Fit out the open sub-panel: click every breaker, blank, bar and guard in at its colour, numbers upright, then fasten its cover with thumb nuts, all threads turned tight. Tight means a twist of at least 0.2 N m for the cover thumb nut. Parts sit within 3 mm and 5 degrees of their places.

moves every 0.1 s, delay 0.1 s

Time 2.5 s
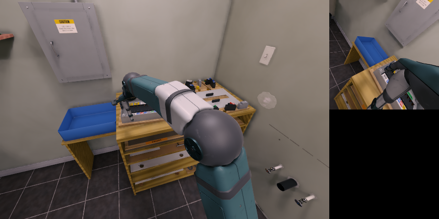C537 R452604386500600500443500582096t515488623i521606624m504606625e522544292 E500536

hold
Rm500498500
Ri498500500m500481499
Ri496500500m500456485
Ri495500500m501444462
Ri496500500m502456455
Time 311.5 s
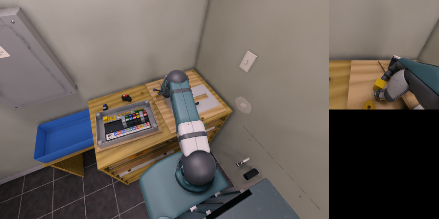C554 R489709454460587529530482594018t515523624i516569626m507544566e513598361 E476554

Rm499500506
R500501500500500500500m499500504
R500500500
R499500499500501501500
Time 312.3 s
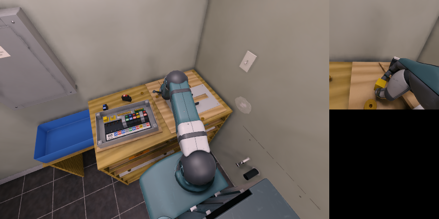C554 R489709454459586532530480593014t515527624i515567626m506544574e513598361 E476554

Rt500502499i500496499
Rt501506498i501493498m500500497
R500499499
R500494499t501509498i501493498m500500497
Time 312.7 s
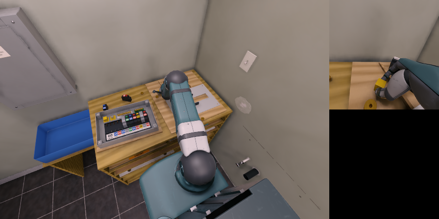C554 R489709454459586532530480593012t515527624i515565625m506544573e513598361 E476554

R500487500m500500497
R500482501m500500497
R500482500t501508499m500500497
R500488500
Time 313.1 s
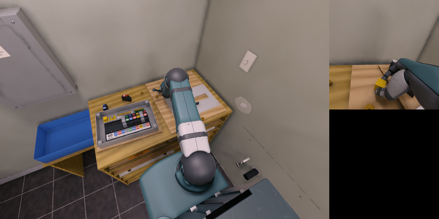C554 R489705454459586532530480593012t515528624i515565625m506544570e513594360 E476554

Rm500500497
hold
hold
R498492498t501512497i501489497m500500498
R493484494501499500500t501517495i502484495
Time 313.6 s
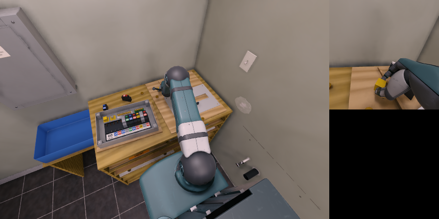C554 R489702453459586532530480593012t515528625i515565625m506544566e513592360 E476554

R479478484501496500500m500501498
R465478473500493500500t502517495i503484495m500501498
R454482465500491499500
R448489460500489499500
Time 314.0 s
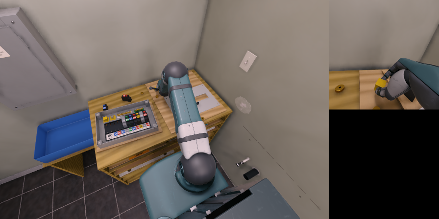C554 R480694447458585530525479594011t515529624i515564625m506545564e509583356 E476554

R445494458500488499500
R444495458500488499500
R443495458500488500500
R443495458500487500500
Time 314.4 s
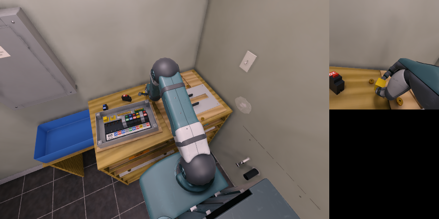C554 R459690430455586524509478597011t515529624i516565625m506545563e499576349 E476554

R443494458500487499500
R444495457500487499500
R444495457501487500500
R444495457501487500500
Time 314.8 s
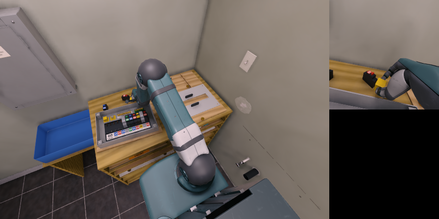C554 R436688412452587515491478597011t515529624i516565625m506545563e488572342 E476554

R444498457500487500500
R445503458500487499500
R452515463500489500500
R461526471500491500500
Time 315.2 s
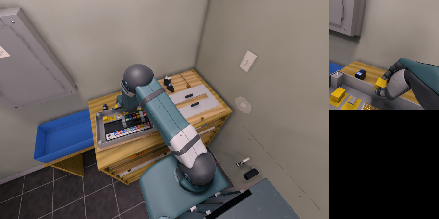C554 R413687394451587507472477593011t515529624i516565625m506545563e478572334 E476554

R477528483500495500500
R491522493
R499512497
R500504499
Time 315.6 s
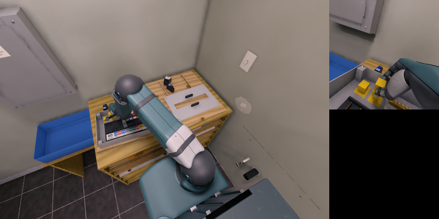C554 R403698386451587503465477591011t515529624i516565625m506545563e470581333 E476554

hold
hold
R501502501499501501500
R501505501498502502500
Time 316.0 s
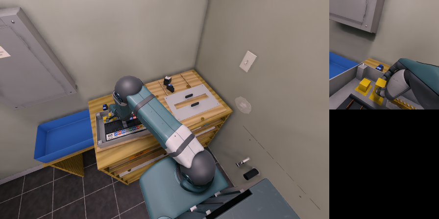C554 R402699386451587503465477591011t515529624i516565625m506545563e470582333 E476554

R501507501
R501507500
R501505500
R500504500500500500500
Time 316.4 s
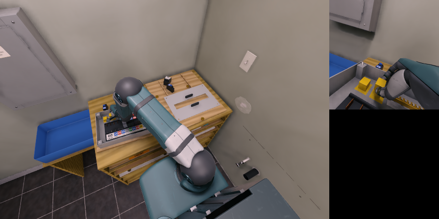C554 R402701386449586503467477592011t515529624i516565625m506545563e469584334 E476554

hold
hold
R500500499
R500497500
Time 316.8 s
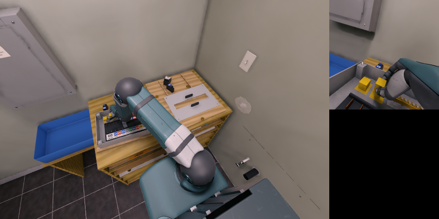C554 R402701386449586503467477592011t516530624i516565625m506545563e469585334 E476554

R500495500
R501492500
hold
hold
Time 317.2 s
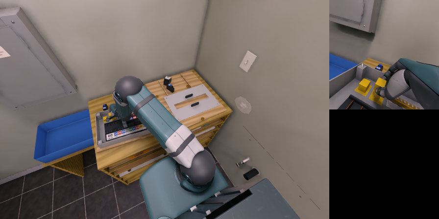C554 R402699386449586503467477592011t515529624i516565625m506545563e470583333 E476554

hold
R500503500
R501506500499501500500
R501507501
R501507501
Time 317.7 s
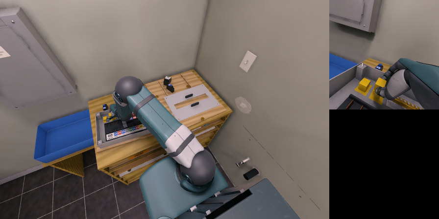C554 R403699386449586503467478592011t515529624i516565625m506545563e470583333 E476554

R501505500
hold
hold
R500500499
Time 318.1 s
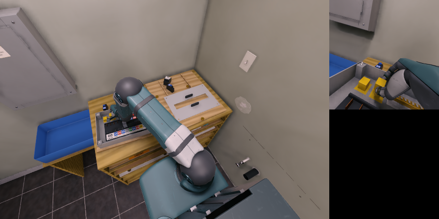C554 R403701386449586503468478592011t516530624i516565625m506545563e469584334 E476554

R501497499
R500495500
R500493500
R500494500
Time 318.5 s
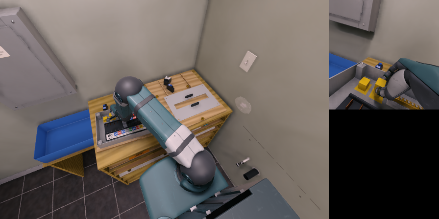C554 R403700386449586502467478592011t515529624i516565625m506545563e470583333 E476554

hold
hold
hold
R501503501499500499500
R502506501498501499500
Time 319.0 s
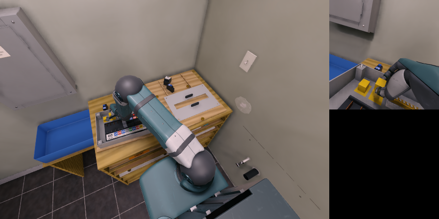C554 R403698386449586502467478592011t515529624i516565625m506545563e470582333 E476554

R502507501498501499500
R501507500
R500505500
hold
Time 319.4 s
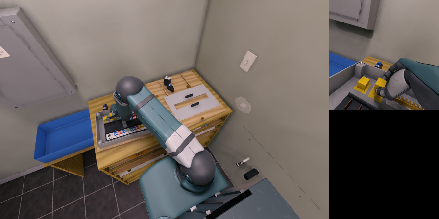C554 R403701386450587501468481593011t515529624i516565625m506545563e470583334 E476554

hold
R500500500
R500497500
R500494500
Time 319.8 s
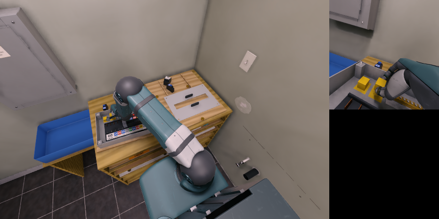C554 R403701387450587501468481593011t515529624i516565625m506545563e470583334 E476554

R501492500
hold
R500498500
hold
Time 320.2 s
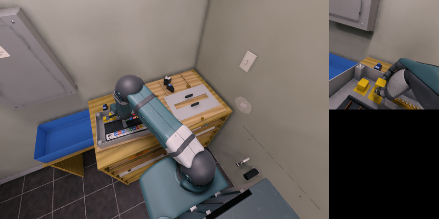C554 R403698387450587501468481593011t515529624i516565625m506545563e471581333 E476554

hold
R499503499501500501500
R498506498502500502500
R498508499
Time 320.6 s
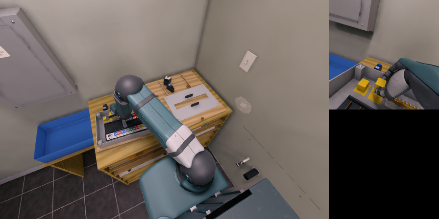C554 R403699386450587501468480593011t515529624i516565625m506545563e470582333 E476554

R499507500
R500505499500500500500
R501504499
hold
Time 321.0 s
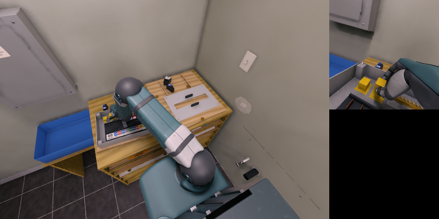C554 R402701386448586502468478592011t516530624i516565625m506545563e469584334 E476554

hold
R501500500
R501498500
R500495500
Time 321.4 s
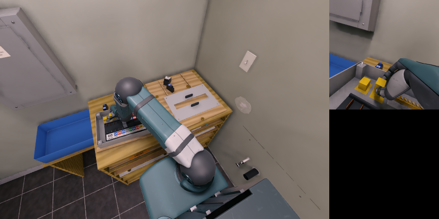C554 R402701386449586502468479592011t516530624i516565626m506545563e469584334 E476554

R500492500
hold
hold
R500499500
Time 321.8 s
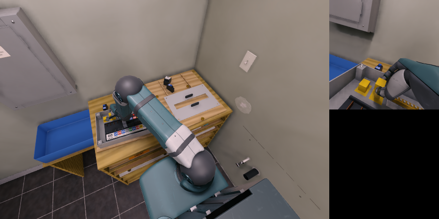C554 R403699386449586502468479592011t515530624i516565625m506545563e470582333 E476554

hold
R500500500
R500503501
R501506501
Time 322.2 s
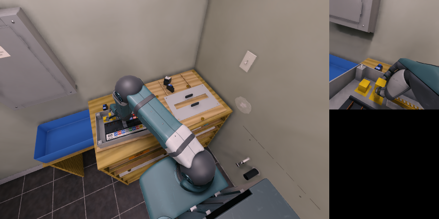C554 R403698386449586502468479592011t515530624i516565625m506545563e470582333 E476554

R501507501
R501507500
R501505500
hold
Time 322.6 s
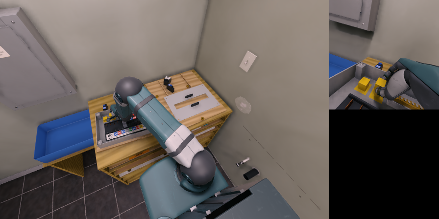C554 R403701386449586502468479592011t515530624i516565625m506545563e470584334 E476554

hold
R500500500
R500498499
R500495500
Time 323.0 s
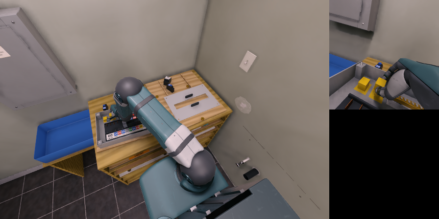C554 R403701386449586502468479592011t516530624i516565625m506545563e470584334 E476554

R501492500
R501494500
hold
hold
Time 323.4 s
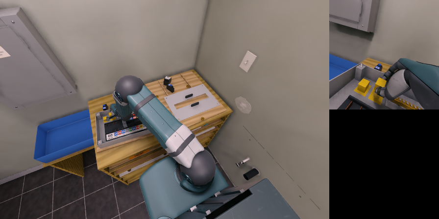C554 R403698386449586502468479592011t515530624i516565625m506545563e470582333 E476554

R500502499
R501505498
R500508499
R500508500
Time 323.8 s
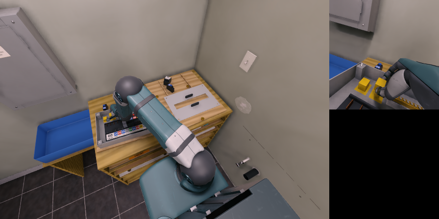C554 R403700386449586502468479592011t515530624i516565625m506545563e470583333 E476554

hold
hold
R500501500
hold
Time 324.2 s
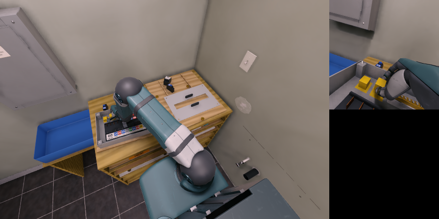C554 R403702386449586502468479592011t515529624i516565625m506545563e469584334 E476554

hold
R500503500
R500507500
R500509500
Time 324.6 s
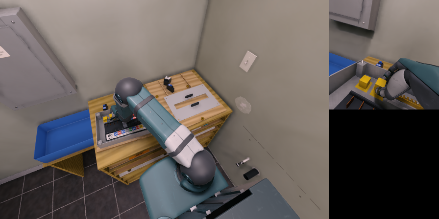C554 R403703386449586502468479592011t515529624i516565625m506545563e469585334 E476554

R500508500
R500505500
hold
hold
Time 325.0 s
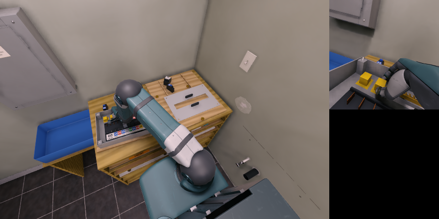C554 R403705386449586502468479592011t515530624i516565625m506545563e469588334 E476554

Rt502511497i501487496
Rt500504499i500496499
Rt500499500i500501500
Rt500497500i501503500
Rt500495500i501505500
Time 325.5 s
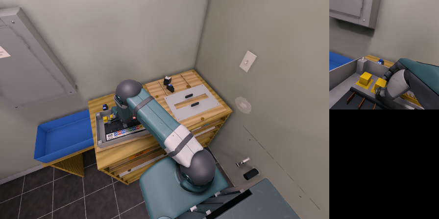C554 R403705386449586502468479592012t515529624i515566626m506545563e469588334 E476554

Rt500493500i500506500m500499505
Rt500495500i499504500m500500506
Rm500500506
Rm500500506
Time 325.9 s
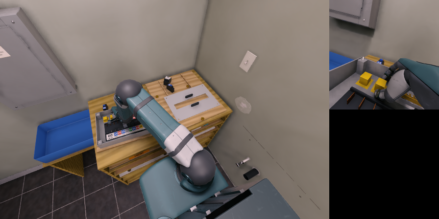C554 R403705386449586502468479592021t515522624i516572626m506544567e469588334 E476554

Rm500499505
Ri500499500
hold
Rm500500501
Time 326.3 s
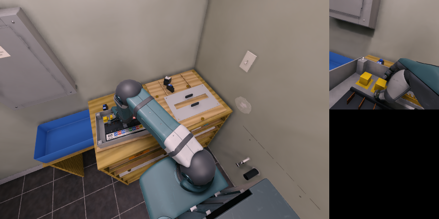C554 R403705386449586502468479592021t515522624i515572626m506544573e469588334 E476554

R500498500m500500501
R500493501
R500487501501499499500
R499482500503496496500
R498482500506493492500
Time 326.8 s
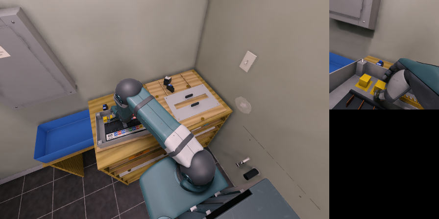C554 R403703386449586502467478592021t515522624i515572626m506543574e469585334 E476554

R496488500510488487500
R495495501513483482500
R494499501514481480500
R495499501514482482500
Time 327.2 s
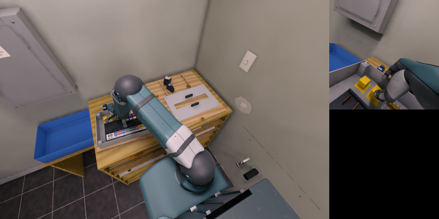C554 R402698386465593507448474582021t515522624i515572626m506543574e470580332 E476554

R496499500511486487500
R497500500507490491500t500505500i500494500
R498500500503495495500
Ri500494500
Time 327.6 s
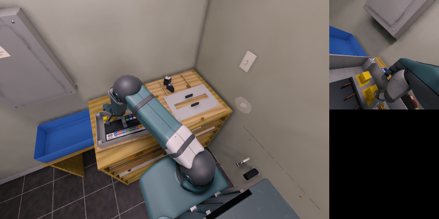C554 R401698387482597517427475564020t515522624i515571626m506543574e469580331 E476554

Rt500504500i500494500
Rt500503500i500494500
Rt500504500i500494500
Rt500504500i501494500
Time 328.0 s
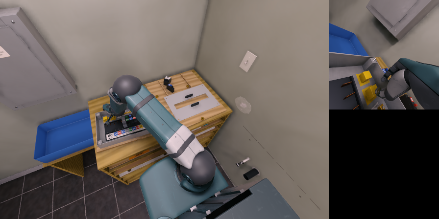C554 R401698387483597517426476563012t515527624i515564626m506544574e469580331 E476554

Rt500504500i501494500
Rt500504500i501494500
Rt500504500i501494500
Rt500504500i501494499
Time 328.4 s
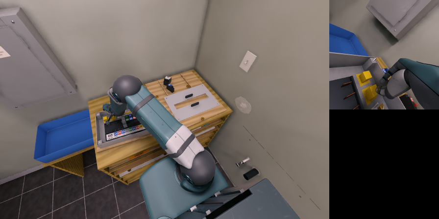C554 R401698387483597517426476563003t515532624i516556626m506544574e469580331 E476554

Rt500504500
Rt500504500
R500504500t500504500
R500509500t500505500
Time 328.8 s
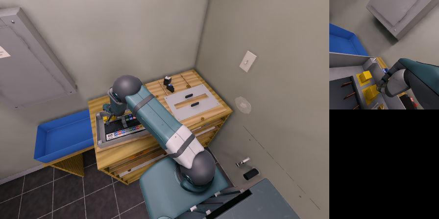C554 R401698387483597517426476563000t515536624i517551625m506544574e469580331 E476554

R500513500t500505500
R500515500
R501517499t501509497i501490497m500500499
R500520500t503520491i504476490m500500497
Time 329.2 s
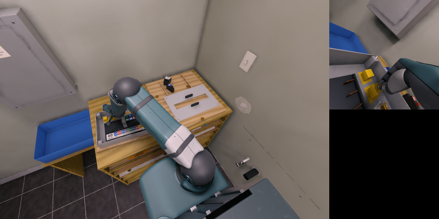C554 R400701387483597518426475563000t515541624i517553626m506544574e468583332 E476554

R499516501t505531483i507464480
R499511502t506532481i509462477m500500497
R499506503t506531481i508464477m500500497
R499502503t506528483i507467480m500500497
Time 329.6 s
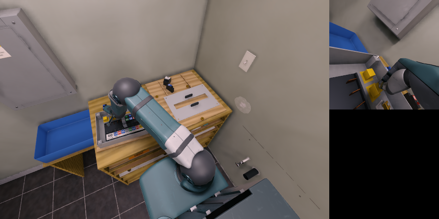C554 R400702387483597517426475563000t513545623i517551625m506544571e468583332 E476554

R500500503t506520489i506475487m500500497
R501498501t507510494i504487493m500500497
Rt505496502i500508503m500500497
Rt505489506i500514506m500500497
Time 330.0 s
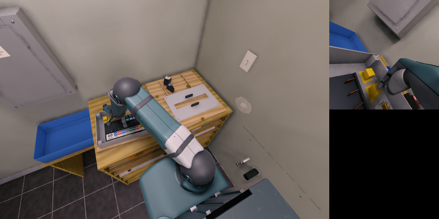C554 R401702387483597517426476563000t509553617i520535618m506544568e468582331 E476554

Rt504489506i500514506m500500497
Rm500500499
R500499500t504492503i501510504m500500501
R500495500499502502500m500500502
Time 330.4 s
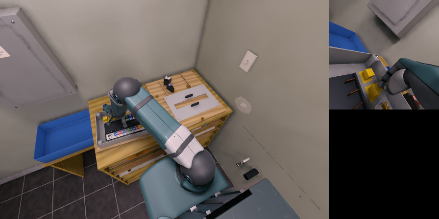C554 R401701387483597517426476563000t509547621i520543622m506544564e469582331 E476554

R501492500497505504500t503493502m500500503
R503494500492511511500t503488503i501511504m500500503
R506500500487518517500t502479503i499522504m500500506
R507505499484521520500t502475502i500527503m500500506
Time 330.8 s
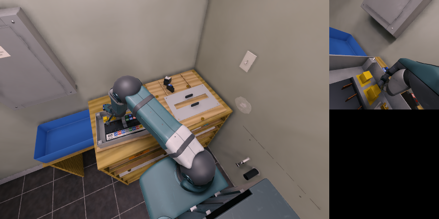C554 R401699387477596513434474570000t509543622i520547623m506544567e469581331 E476554

R506506499484520520500t501482501i499521501m500500505
R505505499488515516500t502490500i499511499m500500503
R504503500492510511500t502497500i498503499
R502502500496505506500t502500500i498500499
